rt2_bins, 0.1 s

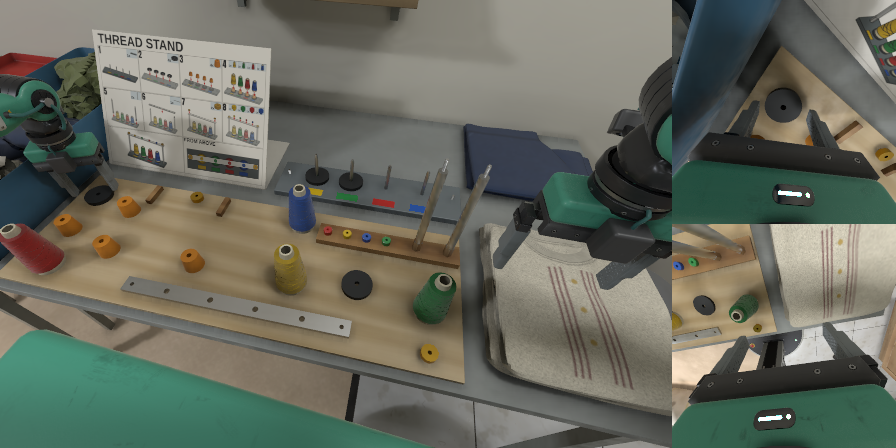R 393 -165 216, 0 0 -100, 3 -100 0, 110. L 492 688 40, 0 0 -100, 50 -87 0, 70. Base. Head 15 50. Camera 128 39 536, 62 15 -77, 25 -97 1

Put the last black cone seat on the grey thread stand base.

0 128 128 128 128 128 128 0 128 128 124 128 128 128 92 128 128 128 128 128
